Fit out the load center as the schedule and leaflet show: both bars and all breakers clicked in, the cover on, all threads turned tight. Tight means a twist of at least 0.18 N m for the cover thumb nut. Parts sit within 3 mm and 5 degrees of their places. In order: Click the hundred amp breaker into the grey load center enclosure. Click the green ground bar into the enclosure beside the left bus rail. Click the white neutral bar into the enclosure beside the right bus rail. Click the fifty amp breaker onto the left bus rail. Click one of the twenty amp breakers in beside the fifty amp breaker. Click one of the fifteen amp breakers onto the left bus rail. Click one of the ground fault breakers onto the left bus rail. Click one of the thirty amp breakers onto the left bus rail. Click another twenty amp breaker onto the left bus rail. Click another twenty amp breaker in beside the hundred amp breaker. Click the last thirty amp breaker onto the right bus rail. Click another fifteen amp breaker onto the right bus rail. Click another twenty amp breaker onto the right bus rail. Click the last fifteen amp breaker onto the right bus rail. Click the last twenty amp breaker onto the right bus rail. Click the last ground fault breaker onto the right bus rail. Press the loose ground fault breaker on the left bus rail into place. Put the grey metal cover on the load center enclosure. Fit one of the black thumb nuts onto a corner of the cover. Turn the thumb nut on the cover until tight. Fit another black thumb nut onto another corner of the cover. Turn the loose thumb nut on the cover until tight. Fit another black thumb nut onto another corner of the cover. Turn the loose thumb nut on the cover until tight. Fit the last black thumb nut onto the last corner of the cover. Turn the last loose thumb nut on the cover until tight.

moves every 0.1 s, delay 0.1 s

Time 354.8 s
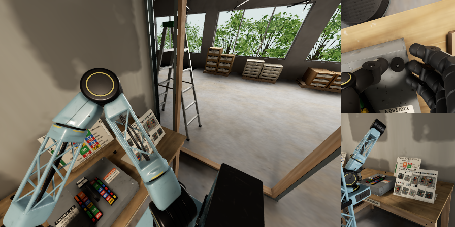C533 R401676267500600500424500435032t500471676i530527678m500527678r470526678e443536348

Ri500495500
R500500500500501500500t500505500m500495500r500495500
R500500500500502500500t500505500i500495500m500495500r500495500
R500499500500506500500t500499500i500495500m500495500r500495500
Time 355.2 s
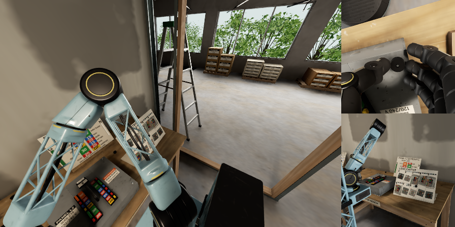C533 R401676267500600500424500436023t500475676i530522678m500522678r470522678e443536348

R500500500500520500500t500501500i500499500m500499500r500499500
R500500500500532500500t500508497i500498499m500496498r500498499e508483479
R501499499500527501500t500516494i500495498m500493497r500495498
R500499500500514501500t500521491i500492497m500490496r500491496
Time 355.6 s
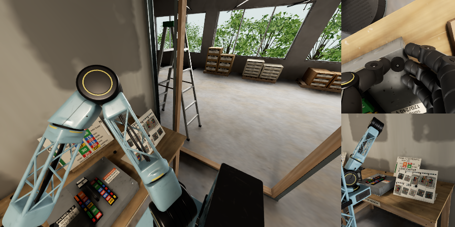C533 R401676267500600500410500457021t500476676i530519678m500521678r470518678e445532343

Rt500519492m500489496r500493497
Ri500495498m500486495r500495498
Rt500518493
R498499499500500500500
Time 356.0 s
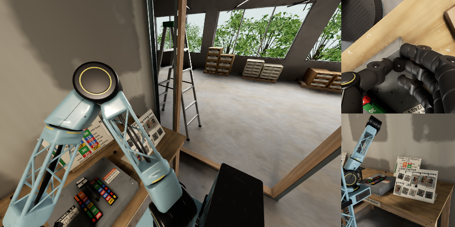C533 R401676267500600500405500468019t500479675i530511674m500522678r470509674e447529340

Rt500521491i500498499m500484494r500497499
Rt500523490i500497499m500482494r500497499
R498499499500504500500t500524490i500497499r500496499
R498499499500522500500m500481494e504492488
R498499499500541500500i500498500m500480493
R498499499500552500500e511480467
